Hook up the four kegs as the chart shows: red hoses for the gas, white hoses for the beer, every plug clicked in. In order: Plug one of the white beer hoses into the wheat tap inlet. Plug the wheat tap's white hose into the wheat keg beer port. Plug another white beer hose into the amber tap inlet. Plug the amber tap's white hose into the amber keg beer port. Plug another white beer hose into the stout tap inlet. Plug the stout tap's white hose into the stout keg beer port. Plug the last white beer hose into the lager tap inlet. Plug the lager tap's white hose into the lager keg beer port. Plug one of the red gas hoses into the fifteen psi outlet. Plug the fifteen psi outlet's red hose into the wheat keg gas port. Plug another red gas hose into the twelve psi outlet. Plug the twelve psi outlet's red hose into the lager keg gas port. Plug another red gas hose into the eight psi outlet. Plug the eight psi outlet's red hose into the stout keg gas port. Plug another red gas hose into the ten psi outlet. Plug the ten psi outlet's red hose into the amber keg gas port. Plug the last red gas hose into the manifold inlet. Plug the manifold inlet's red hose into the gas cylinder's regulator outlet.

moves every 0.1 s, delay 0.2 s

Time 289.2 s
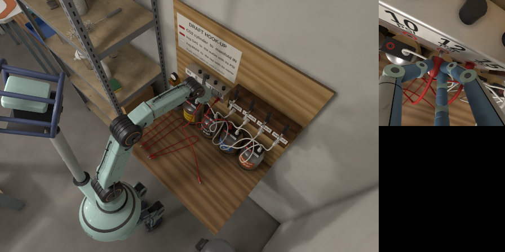C561 R526765442536585539569504428006t500477645i506501648m497502647e438708360

R506500508t500525487i463481465m534480467
R506501508t500528485i461480460m536479462
R506500508t500529484i460479458m538478459
R506501508
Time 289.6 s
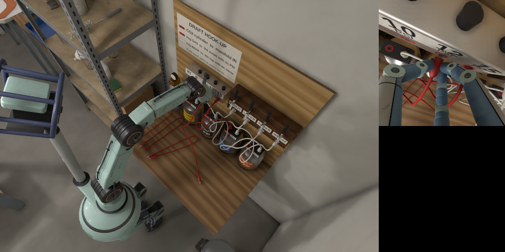C561 R528765443536584540569504428006t500477645i505501648m496502647e439709361

R506502508
R506502508
hold
R504501505
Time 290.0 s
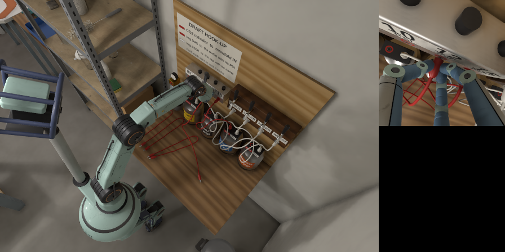C561 R528764444536584540569504428006t500477645i505501648m496502647e440710362

hold
hold
hold
hold
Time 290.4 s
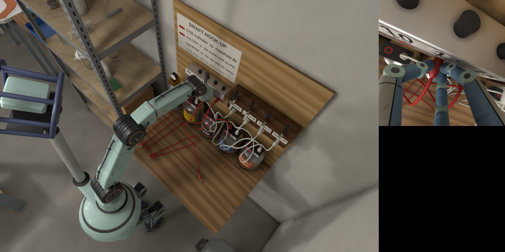C561 R529764445536584540569504428005t500478645i505501648m496502647e441710363

hold
R502502504
R501502503
hold
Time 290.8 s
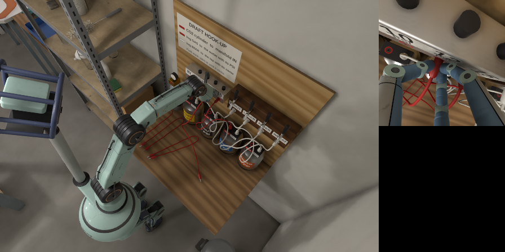C561 R529764445536584540569504428005t500478645i505501648m496502647e441710363

hold
Rt500510495i473486477m526485478
Rt500485500i505504499m496503499
R501502503t500483499
Rt500482499i503504499
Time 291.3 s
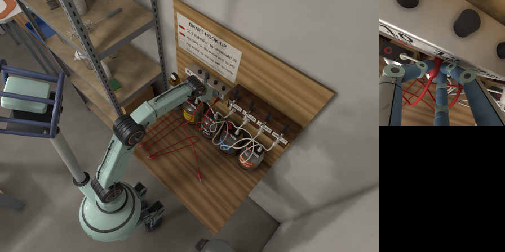C561 R529764444537584540569504428007t500476645i505501648m496502647e440710362

Rt500497500i505505500m499501500
Rt500507501i508506502
R501501501500500500500t500510501i511506503
Ri514506505
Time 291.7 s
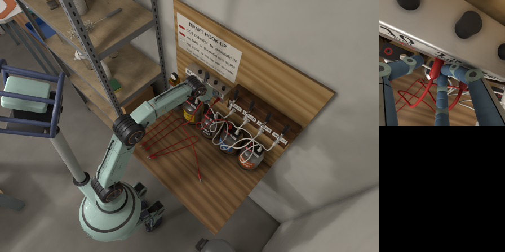C561 R529765445537584540569504428022t500461644i505504645m491506647e440710362

Rt500503500i516505506m500499499
Ri515502506m501498499
Rt500501500i514499505m501497499
R503500502i513498505m501496499
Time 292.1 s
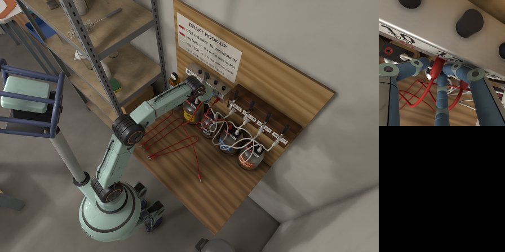C561 R528765445537584540569504427018t500470645i508506646m491506647e440710362

R502498501i513497504m500496499
R496490496i513497503
R488480488
R476477476499499500500i506500500m501499500
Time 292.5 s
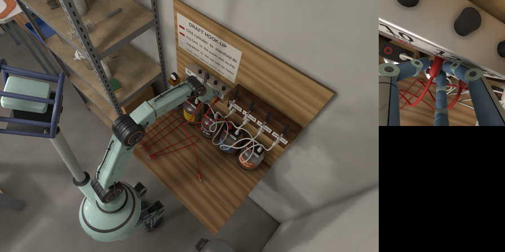C561 R528764444537584540568504427018t500470645i510504648m491504646e440710362

R466481465497497501500t500499501i494502498m500502501
R460489461493489502500t500497501i490503497
R458499462488480503500t500497501i491502498m500502500
R458506465485474505500
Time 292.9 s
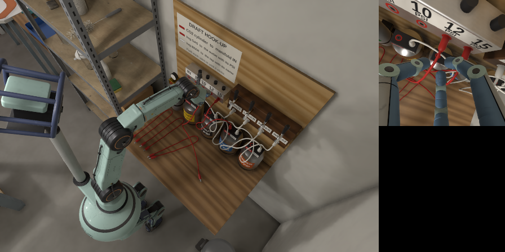C561 R517756433535585539571503430021t500470645i516504648m492503647e430702353

R459508466484471505500t500498501
R461510466485470506500
R462513466486470506500
R465516466487470507500
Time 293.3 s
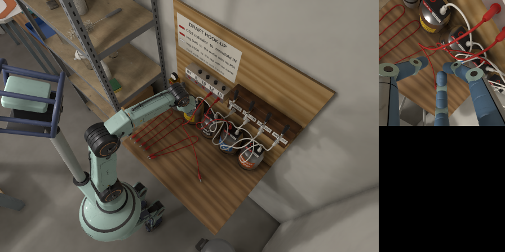C561 R499758417517593531592496462020t500466646i509505647m492505646e420697345

R469518465487469507500
R473520465488468506500
R478522467490468506500
R483524468491467506500
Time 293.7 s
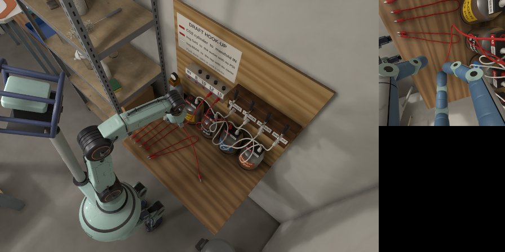C561 R484765402498598517600501507020t500466647i509505647m492505646e415696340

R489526470492466506500
R494527473493466505500
R498527476495467505500
R501527477496467505500
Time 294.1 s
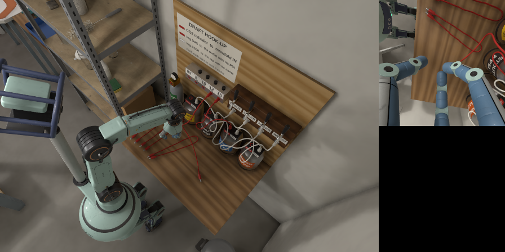C561 R477776388485599502584512553020t500466647i509505647m492505646e415695340

R503527478497467505500
R505528480497466505500
R507528481498466505500
R509528482498466506500
